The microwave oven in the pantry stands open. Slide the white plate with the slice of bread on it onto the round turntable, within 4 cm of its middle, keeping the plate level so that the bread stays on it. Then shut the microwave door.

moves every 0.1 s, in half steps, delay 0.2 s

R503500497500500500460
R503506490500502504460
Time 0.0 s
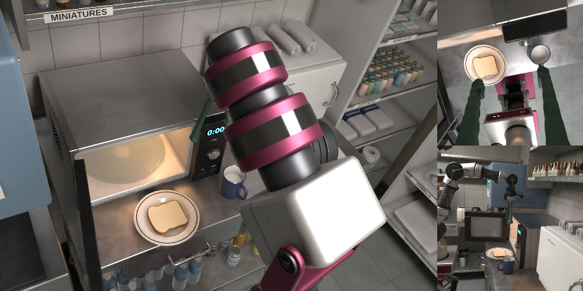C545 R522703459500600499588501548096e558627377

R502520484498504511460
R505536474494508519463
R507548467493510526500
R507554463492512529500
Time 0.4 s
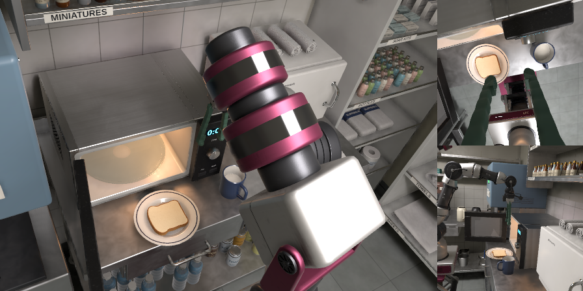C545 R522708456492600497589509545035e560626375

R508556459491512531500
R507556461491512531500
R507558461491512531500
R506558459491512531500
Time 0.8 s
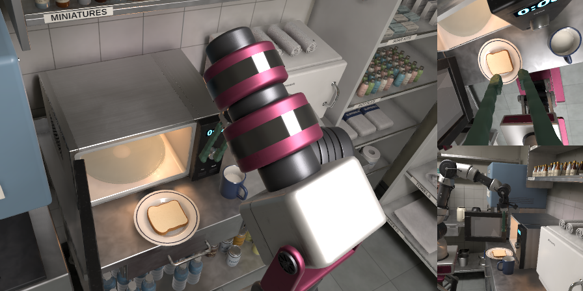C545 R523720449469595492588532536030e565625371

R508556459491512531500
R508556460491512531500
R508558460491512531500
R507556463490512530500
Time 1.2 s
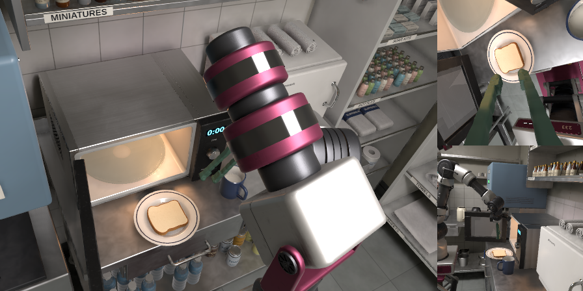C545 R524733440447584490580554525030e568625374

R508556460491512531500
R508556460491512531500
R508556460490510530500
R507556461490510530500
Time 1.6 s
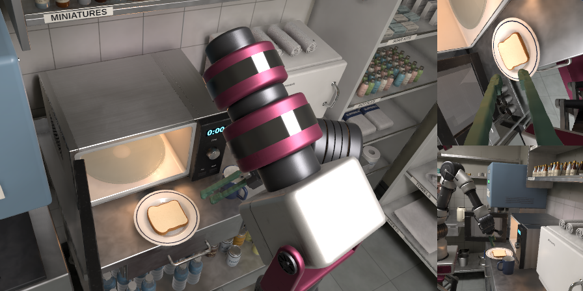C545 R525746433427568491567573513030e574629385

R508558460491512531500
R508556460491512531500
R508556460491512531500
R509556462492510529500
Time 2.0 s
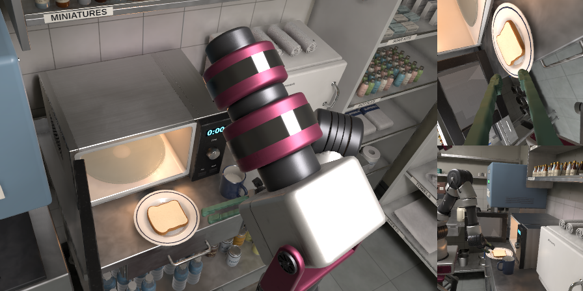C545 R526758425413549494549587501030e585642405

R510552464493510526500
R508540469493508522500
R505528479495506515500
R504516488497502508500
